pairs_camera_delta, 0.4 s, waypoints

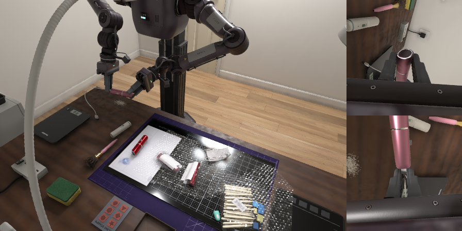R -289 -121 994, -12 90 42, -24 39 -89, 9. L -188 -95 982, -65 69 -33, -5 -47 -88, 25. Camera 716, 1 -77 -63

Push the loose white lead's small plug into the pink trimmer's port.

R: position x=+10 y=+3 z=-2 rotation rx=-0.4 ry=+0.1 rz=-1.7 grip=-8 | L: position x=-6 y=-3 z=+2 rotation rx=+0.1 ry=+0.5 rz=+1.2 grip=-25
